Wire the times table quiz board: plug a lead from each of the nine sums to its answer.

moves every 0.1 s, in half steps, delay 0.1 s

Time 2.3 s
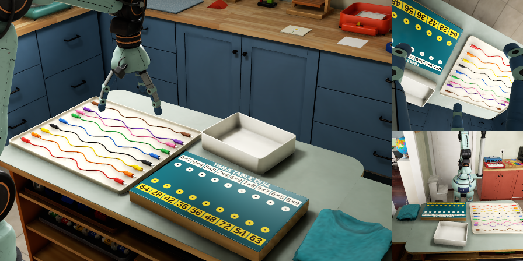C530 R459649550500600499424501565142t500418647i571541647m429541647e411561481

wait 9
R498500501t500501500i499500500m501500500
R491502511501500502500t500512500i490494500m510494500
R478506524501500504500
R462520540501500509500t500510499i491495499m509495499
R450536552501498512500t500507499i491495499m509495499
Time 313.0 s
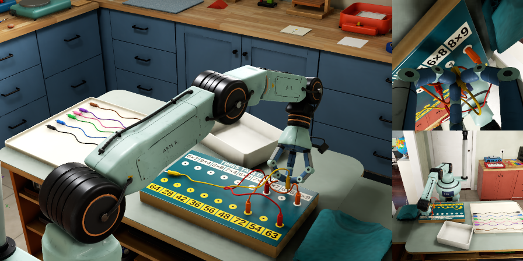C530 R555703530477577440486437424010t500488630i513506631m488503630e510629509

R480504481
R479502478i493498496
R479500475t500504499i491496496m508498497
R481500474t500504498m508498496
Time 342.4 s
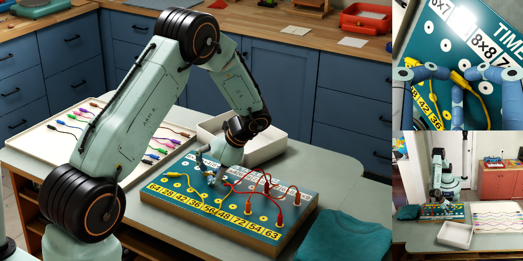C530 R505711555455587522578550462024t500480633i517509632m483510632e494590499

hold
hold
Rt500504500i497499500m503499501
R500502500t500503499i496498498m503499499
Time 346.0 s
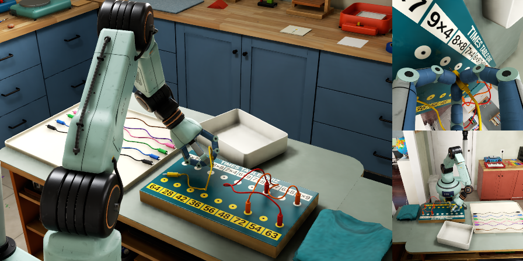C530 R508703559564574478569433474010t500488630i512506631m487506631e462590516

hold
Rt500499500i491499494m509499494
hold
hold
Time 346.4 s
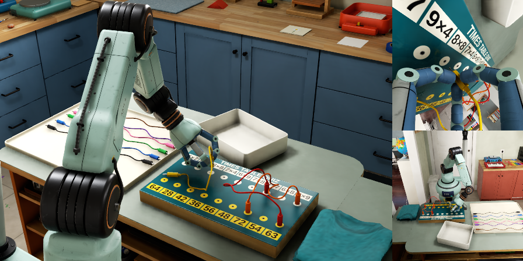C530 R508704559565573477568432475010t500488630i512506631m487506631e462590516

Rt500501500i490499493m510498494
Rt500502499i489498492m511498492
Rt500503499i488498492m512497492
hold
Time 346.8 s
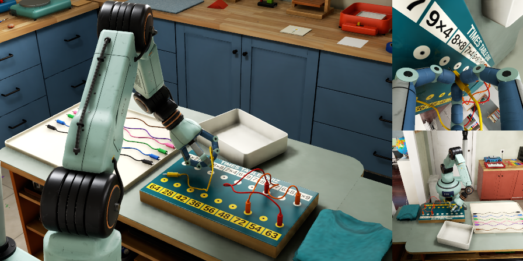C530 R508704559565573477568432475010t500487630i512506630m487506630e462590516

hold
Rt500501500
Rt500500501
Ri489499492
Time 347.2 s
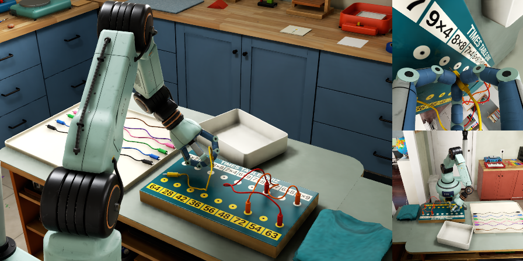C530 R508704559565573477568432475010t500488629i512506630m487506631e462590516

Rm511498492
Rt500500501i489499493
Rm511498493
hold
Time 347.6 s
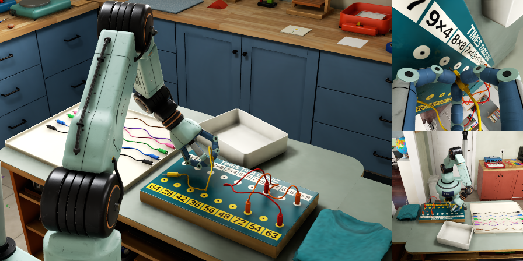C530 R508704559565573477568432475010t500488630i512506630m487506630e462590516

Ri490499493
hold
Rt500499500m510498493
R498502505501500506500i490499494
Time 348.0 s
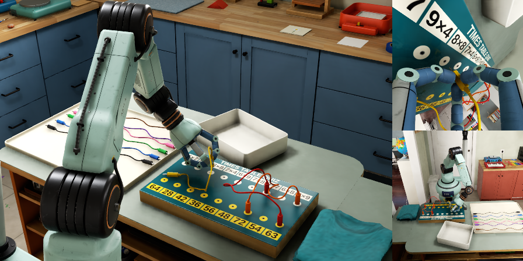C530 R508704559565573477568432475011t500488631i512507630m487506630e462590516

R498504508501500511500i490499493
R498504508501500511500t500502499i488498492m511498492
R498506505501500506500t500503499m513497492
R498508501t500504498i487497491m513497491
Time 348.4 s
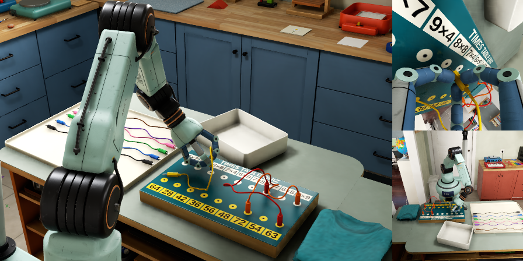C530 R507704560560577478572436474011t500486631i511507630m487506630e463590516

R500508500t500503499
Rt500501499
R502504499t500501500i488498492m513497492
R501504497t500500501m512497492
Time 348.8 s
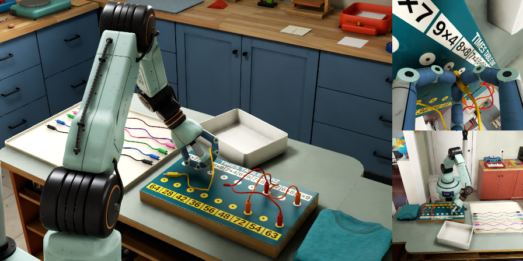C530 R507706560560577478573436474010t500488630i511507630m487506630e463591516

R501504497m513497492
R500504500
R500506500m512498492
R500506500
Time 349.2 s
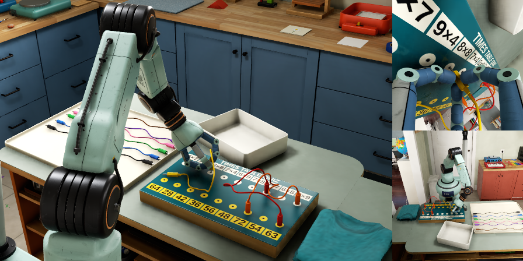C530 R507707560560577478573436474010t500488631i511507630m487506630e463591517

R500504500i489498493m511498493
R500504500i489498493
R500504500
hold
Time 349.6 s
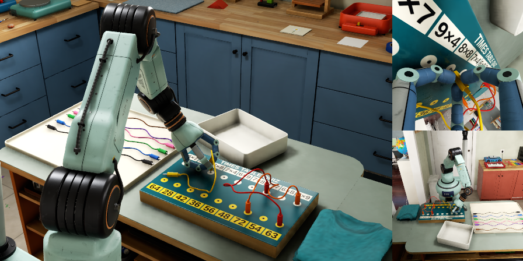C530 R507707560560577478573436474011t500488631i511507630m487507630e463592517

R500500500
hold
hold
hold
hold
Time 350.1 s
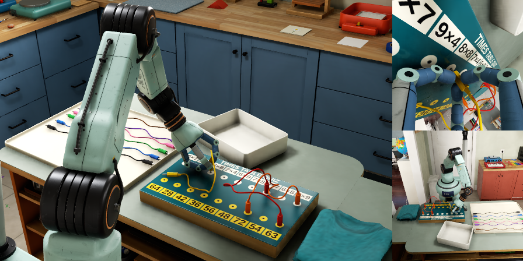C530 R507707560560577478573436474011t500488631i511507630m487507630e463592517

hold
R500500500502498508500t500499500
R502500499503494519500
R504500498504490532500t500503497i493495495m508496495
R502498499507486542500m509496495
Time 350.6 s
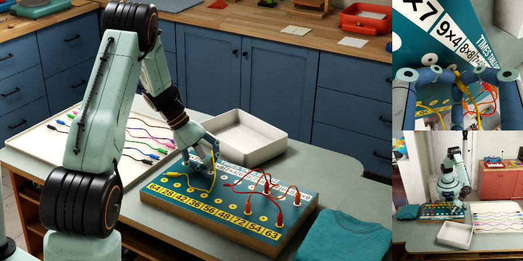C530 R507708560552583481580444476011t500487631i511507630m487506630e465590515

R502498499509488536500t500504497i491495494m510496494
R500500500503494519500i491496494m509497494
Rt500501499
Ri491497495m509498495
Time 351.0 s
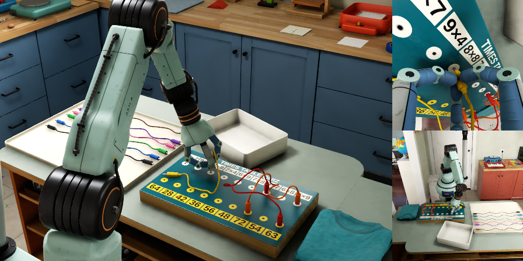C530 R507707560535593487591463480008t500490628i512505630m487505630e469585509

R500502500t500500501m508498495
R500500500
hold
hold
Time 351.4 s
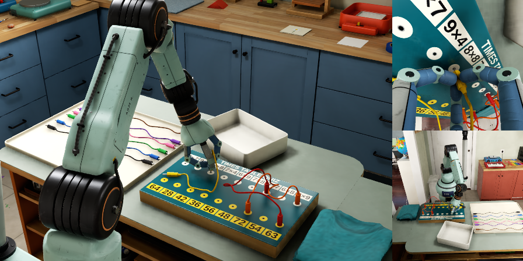C530 R507707560535593487591463480009t500490629i512505630m487505630e469585509

Rt500501500
Rt500501499
R500500500502498504500t500500499i492498495
R502500499504494516500t500499500i493498496m507499496
R502502499506490528500
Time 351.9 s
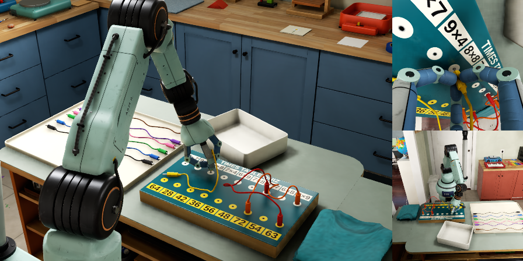C530 R507707560534593487591464480009t500490629i512505630m487505630e470585509

R504502498511486537500t500502500i491497496m509498496
R504500500513484541500t500503499i490496495m510497495
R504500500511490528500t500503499
R500500500504496511500t500502500i491497495m509497495
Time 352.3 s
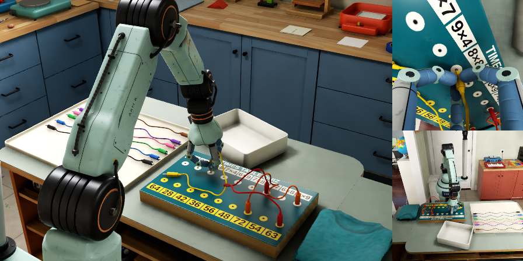C530 R507707560510599496599490488008t500490629i512505631m487505631e476583504

R498502501t500501500i492498496m508498496
Rt500500501i493498497m507499497
Rt500499501i495499498m505499498
R500500500
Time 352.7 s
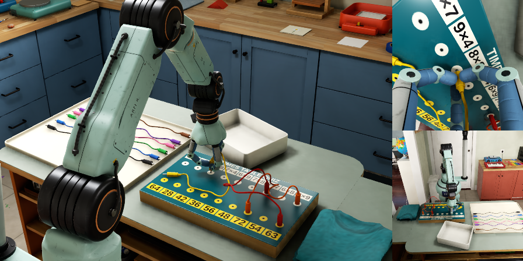C530 R507707560505600498599495490008t500490630i512505631m487505631e477583504

hold
Rm506499498
hold
hold
R500502500503498505500t500499501i496500499m504500499
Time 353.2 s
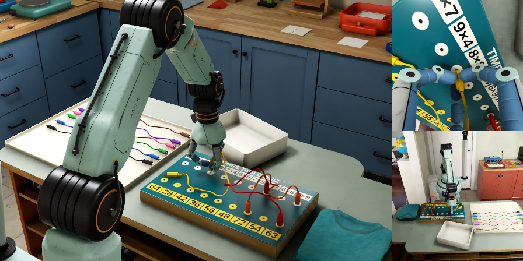C530 R507707560505600498599495490009t500490630i512505632m487505632e477583504

R500502500503496510500
R500502500502496508500i497501499m503501499
Rt500497502i500503501m501502501
Rm501502501
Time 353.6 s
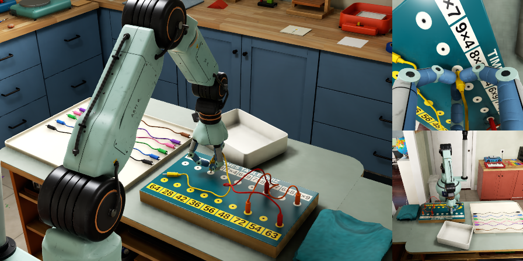C530 R507707560500600500600500492010t500488632i513506632m487506632e478583503

Rt500498501m501502501
Ri499502500
R500500500
Ri498501500
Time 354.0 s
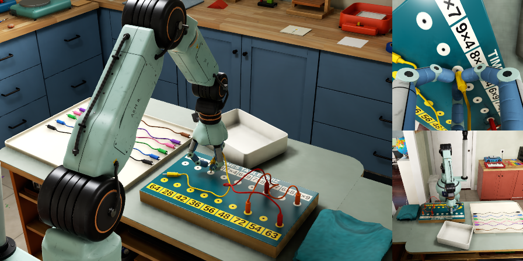C530 R507707560500600500600500492013t500486633i513508633m487507633e478583503

R500502500
hold
Rm502500499
Ri498500499
Ri498499499
hold
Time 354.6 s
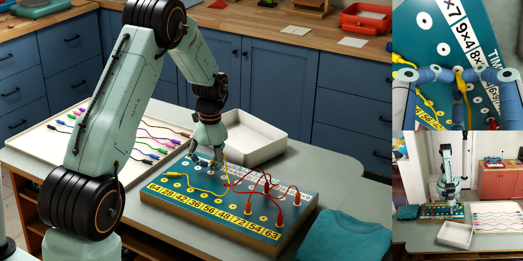C530 R507707560500600500600500492013t500486632i513508633m487508633e478583503

Ri497499499m502500499
R499502498
hold
R500502500
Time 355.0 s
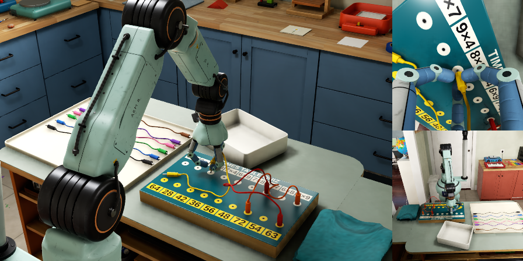C530 R507707560500600500600500492013t500486632i513507633m487507633e478583503

R500504500m503499499
R496504500
R497504499
R503504501
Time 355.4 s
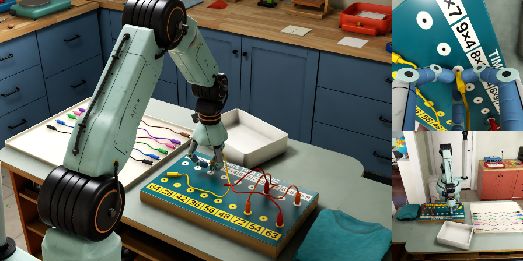C530 R507708560500600500600500492012t500486632i512507633m487507632e478583503

R503506501
R497506499
Rm503500500
R500504500
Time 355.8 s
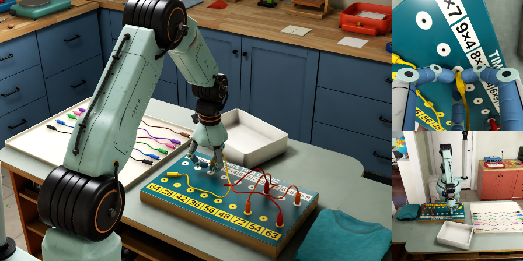C530 R507708560500600500600500492012t500486632i512507633m488507632e478584503

R503504501
hold
hold
hold
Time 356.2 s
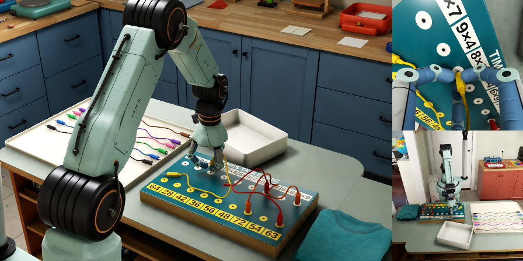C530 R507708560500600500600500492012t500486632i512507633m488507633e478584503

R503504501
hold
R504504500
R504504500
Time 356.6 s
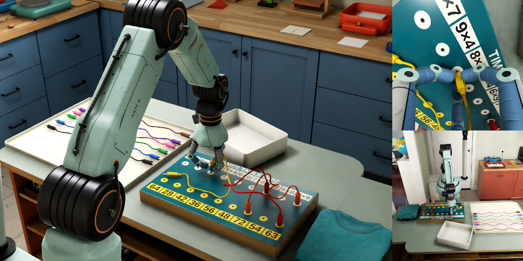C530 R507708560500600500600500492012t500486632i512507633m488507633e478584504

Ri497500499
Rm503500499
hold
Ri497501500
Rt500505500i498501500m502500499
